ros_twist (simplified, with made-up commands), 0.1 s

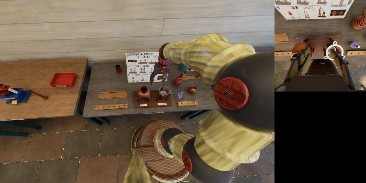R 444 6 253, 0 1 -100, 0 -100 -1, 75. Base. Camera 38 188 872, 47 -3 -88, -6 -100 0

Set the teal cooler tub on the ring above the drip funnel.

twist: {linear: {x: 0.144, y: -0.182, z: -0.046}, angular: {x: 0.00, y: 0.00, z: 0.00}}
gripper: {position: 0.106}
cmd_vel: {linear: {x: 0.000, y: 0.000}, angular: {z: 0.00}}
